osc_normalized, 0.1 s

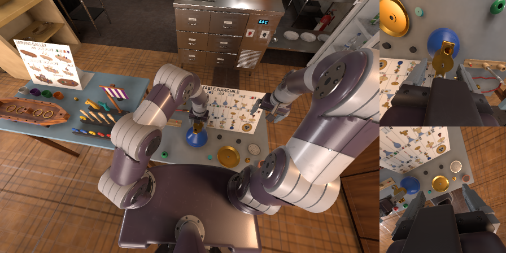R 378 -318 396, 13 -5 -99, -36 -93 0, 94. L 433 -31 210, 0 -1 -100, 24 97 -1, 76. Base. Camera 8 1 933, 49 2 -87, 4 -100 0

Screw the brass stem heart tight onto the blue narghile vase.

[0.000, 0.000, 0.000, 0.000, 0.000, 0.000, -1.00, 0.002, 0.001, 0.032, 0.000, 0.005, 0.322, -0.61, 0.000, 0.000, 0.000]
